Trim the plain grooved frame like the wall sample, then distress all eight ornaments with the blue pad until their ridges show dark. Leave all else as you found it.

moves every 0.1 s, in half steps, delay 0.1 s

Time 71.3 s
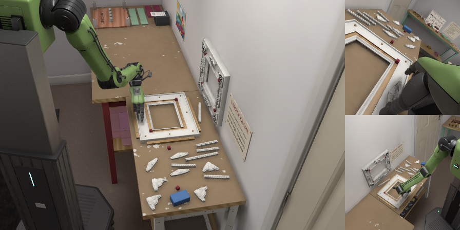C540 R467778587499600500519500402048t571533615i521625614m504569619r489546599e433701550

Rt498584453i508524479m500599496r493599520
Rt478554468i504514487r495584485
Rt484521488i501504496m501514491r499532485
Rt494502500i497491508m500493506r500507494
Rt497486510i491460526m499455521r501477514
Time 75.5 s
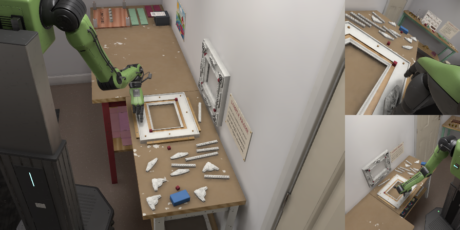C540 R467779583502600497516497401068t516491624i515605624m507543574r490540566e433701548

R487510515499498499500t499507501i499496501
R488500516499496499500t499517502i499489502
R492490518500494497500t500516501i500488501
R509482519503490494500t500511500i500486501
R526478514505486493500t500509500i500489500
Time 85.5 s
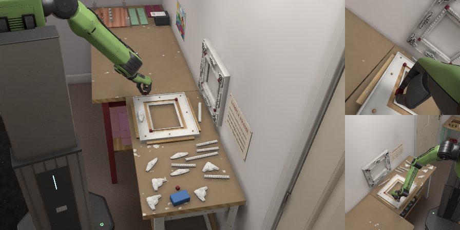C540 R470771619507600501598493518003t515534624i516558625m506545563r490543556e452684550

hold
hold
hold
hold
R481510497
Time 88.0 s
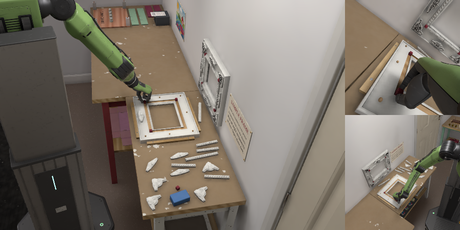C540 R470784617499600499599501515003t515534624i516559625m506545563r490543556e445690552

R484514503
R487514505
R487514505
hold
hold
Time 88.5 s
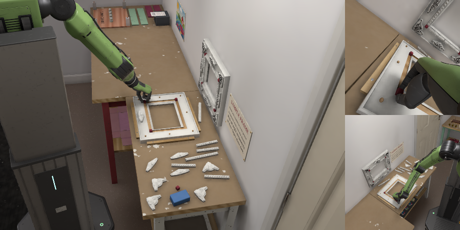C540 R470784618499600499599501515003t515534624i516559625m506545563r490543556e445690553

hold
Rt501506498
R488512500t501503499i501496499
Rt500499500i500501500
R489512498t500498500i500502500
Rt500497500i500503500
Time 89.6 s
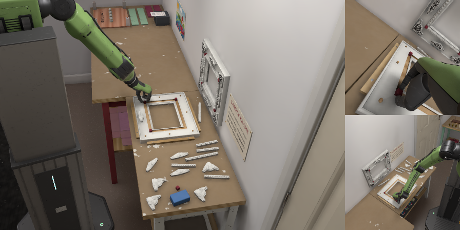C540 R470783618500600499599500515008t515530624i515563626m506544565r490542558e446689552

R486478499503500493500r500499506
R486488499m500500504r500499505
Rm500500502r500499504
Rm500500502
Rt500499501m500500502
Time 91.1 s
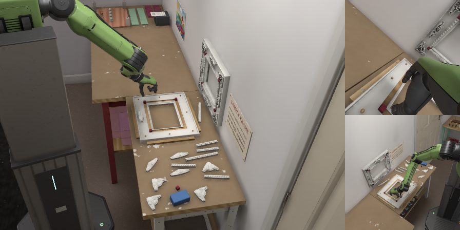C540 R478771619504600503588495548036t515512624i515582626m507543574r490540566e462674546

R522512488500464500500
R521514484500466500500
R521516482500466500500
R514526477500470500500
R503530473502478502500
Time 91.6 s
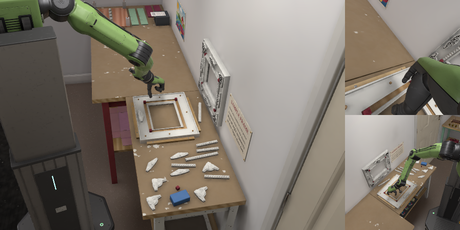C540 R487773620502600502568497573036t515512624i515582626m507543574r490540566e465670547

R491522471502488502500
R484508470
R482500471
hold
hold
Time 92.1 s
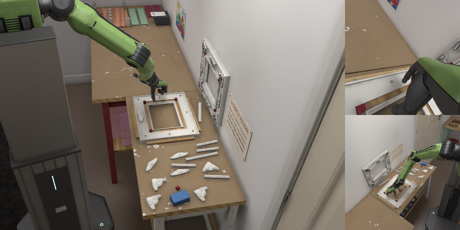C540 R489776620500600502563498578036t515512624i515582626m507543574r490540566e463672547

B494500495
B484500486
B471501475
R488498462 B460501466
B450502459
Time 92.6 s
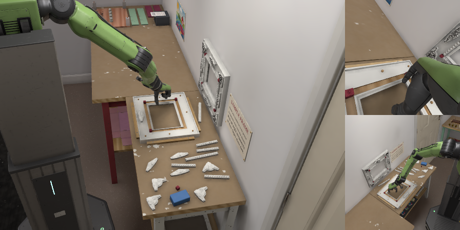C540 R498776602501600502567498574036t515512624i515582626m507543574r490540566e469673531

B443502452
B437503446
R510510497 B432503443
B430504441
B431504442
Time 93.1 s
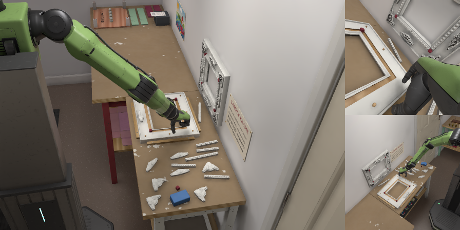C540 R523777541501600503580497560036t515512624i515582626m507543574r490540566e480674480

B433504444
B437503449
B445503454
B454502461
B464501470
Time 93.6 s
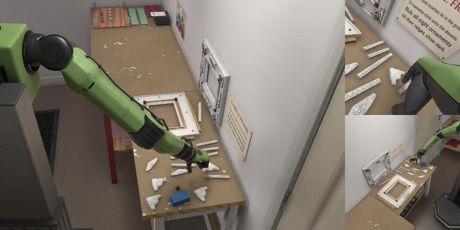C540 R537776483502600503590497544036t515512624i515582626m507543574r490540566e484674431

R490502502 B474501479
B486501487
R457486493
hold
hold
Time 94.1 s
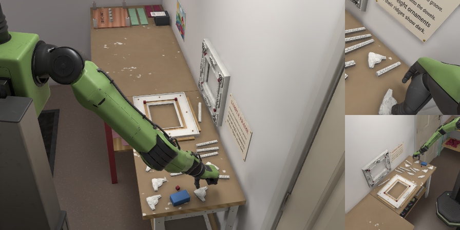C540 R541776473501600502591499541036t515512624i515582626m507543574r490540566e485672419

hold
hold
hold
R482508476502500499500
hold
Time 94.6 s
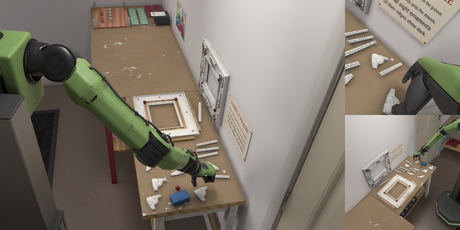C540 R541777472501600502591499541036t515512624i515582626m507543574r490540566e484672419

hold
R461500479 B500500500
R460526468499502498500
R458550459496504501500
R459542463
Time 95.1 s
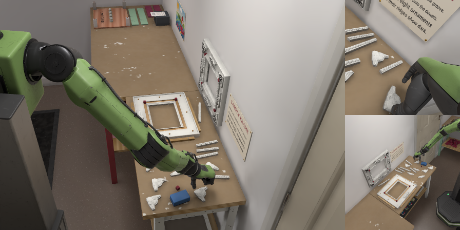C540 R539781469500600500592500539036t515512624i515582626m507543574r490540566e481676420

hold
hold
hold
R471504485502502496500
R475508484
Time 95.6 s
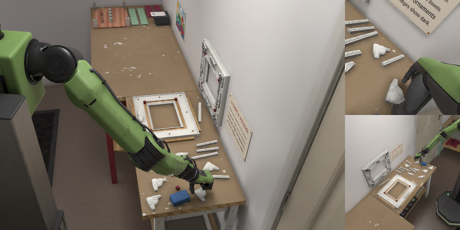C540 R538783468500600499592501539036t515512624i515582626m507543574r490540566e480678421

R473514485
R469516486
R465516487
R465514487500502497500
R465512487
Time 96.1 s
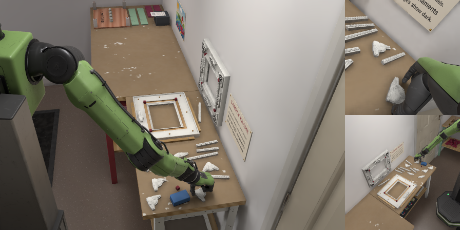C540 R539787468499600500592501538036t515512624i515582626m507543574r490540566e478681424

R466510486t500505500i500496500
R467506487t500506500i500495500
R467504487i500495500
Rt500504500i500495500
Rt500504500i500495500
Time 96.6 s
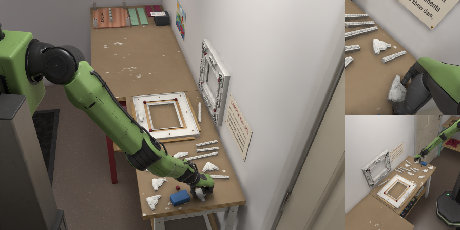C540 R539789468499600499593501538028t515517625i515577626m507543574r490540566e477683425

Ri500495500
Rt500499500i500499500
Rt501505499i501494499m500500499r500500499
Rt501511498i501489498m500500497r500500497
Rt501515497i501486497
Rm500500497r500500497
Rt501515497i502485497m500500497r500500497
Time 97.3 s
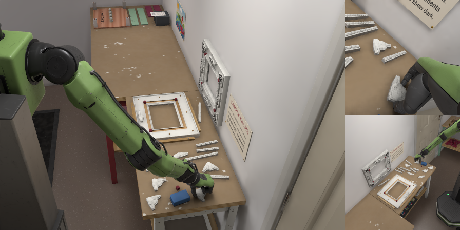C540 R539789468499600499593501538024t515520624i515573625m507543571r490540563e477683425

Rm500500497
Rm500500497r500500497
R465498487m500500497r500500497
R466488486502498496500
R465472484502494496500m500500497r500501497
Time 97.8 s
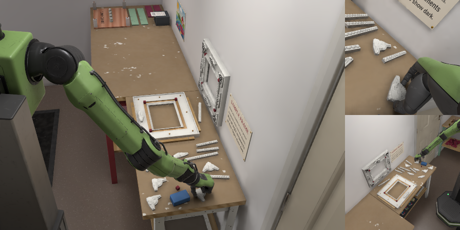C540 R539788468499600500592501538023t515520624i515573625m507543567r490541559e477682424

R465448481502490496500
R463428481502486499500
R451422482500478500500m500501498r500501499
R435430484498470504500
R424448483496464505500
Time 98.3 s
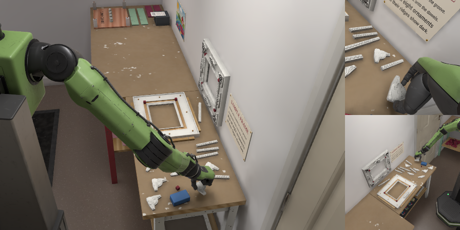C540 R537774469499600499586502550024t515520624i515573625m507544564r490542556e487665415

R418464482496464508500
R419474479496464508500
R423476481498464507500
R427480481499464506500
R431480482501464504500
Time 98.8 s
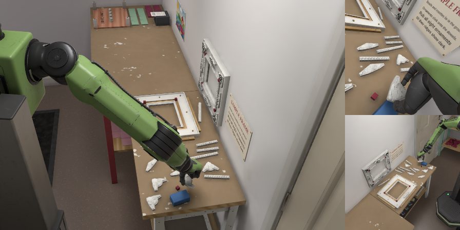C540 R520770470493600494563509577024t515520624i515573625m507544563r490542556e490658412

R431482482501464504500
R430482481502464503500
R429484479504464502500
R433486478506466501500
R441490480507472500500
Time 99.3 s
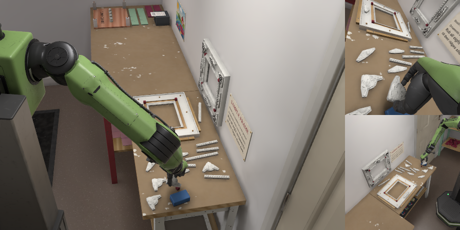C540 R506771469492599493538510592024t515520624i515573625m507544563r490542556e488659409

R451490482506478498500
R469488486
R485484487502496499500
R492482486
hold
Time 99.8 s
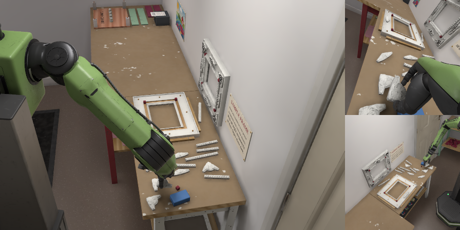C540 R499772468494600495526507596024t515520624i515573625m507544563r490542556e485661406

B501500501
B508500508
B521500521
B537501537
R493482500 B550502549
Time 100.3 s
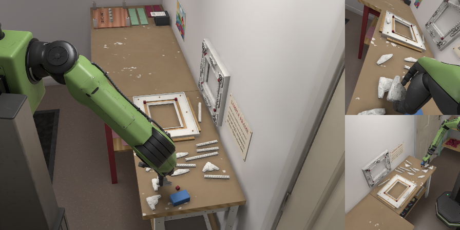C540 R498772477494600495522506597024t515520624i515573625m507544563r490542556e487661420

B559503558
B562503560
B561503560
B555503554
B545502545
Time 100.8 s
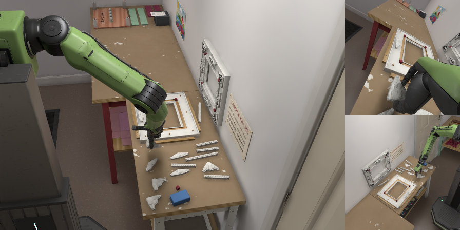C540 R481770535496600493500507600024t515520624i515573625m507544563r490542556e486659474

B532501531
B516501516
R494496489
hold
R503500490503500501500
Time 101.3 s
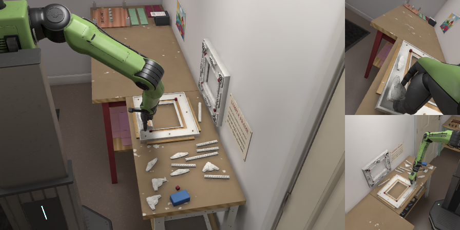C540 R475769549496600493494506600024t515520624i515573625m507544563r490542556e484659489

hold
hold
hold
hold
hold
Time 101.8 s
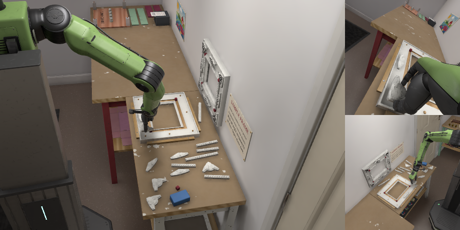C540 R475770549496600494494506600024t515520624i515573625m507544563r490542556e484659489

hold
hold
R502524506505502496500 B500500500
R503546508510506492500
R500554506510506492500
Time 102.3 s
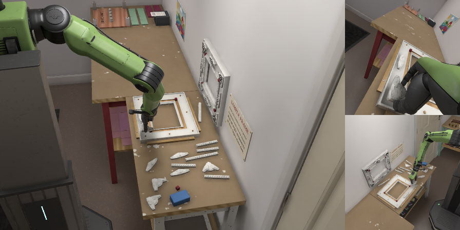C540 R476773550497600496495504600024t515520624i515573625m507544563r490542556e480665487

R502544506508504493500
R502528506
hold
hold
hold
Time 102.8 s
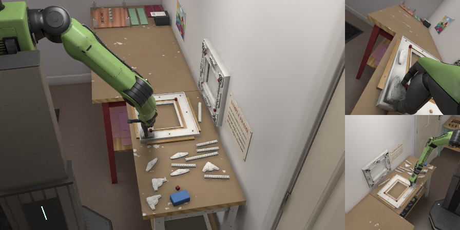C540 R477781551501600501497499600024t515520624i515573625m507544563r490542556e474673485

hold
hold
R500500500
R503498497
R505498496
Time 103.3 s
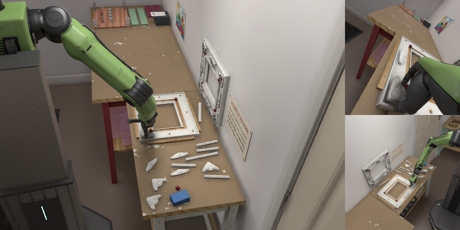C540 R477781551501600501497499600024t515520624i515573625m507544563r490542556e474673485

R503498497
hold
hold
R494504502
R493506504
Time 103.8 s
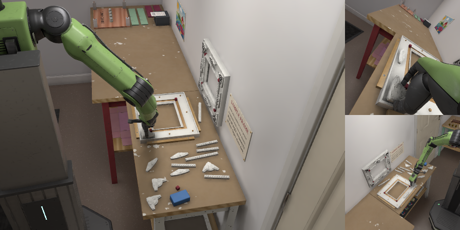C540 R477780550501600500497500600024t515520624i515573625m507544563r490542556e474673485

R494508502
R498506501499500498500
R500506500
R500506500500500500500
R500506500
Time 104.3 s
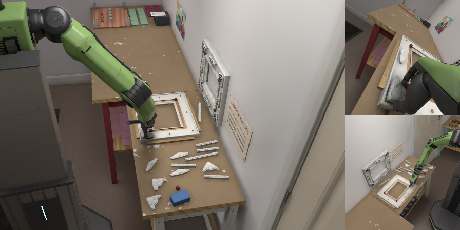C540 R476782551502600501498499600024t515520624i515573625m507544563r490542556e473675485

R498504501500500500500
R497502499500500500500
hold
R500502500
hold
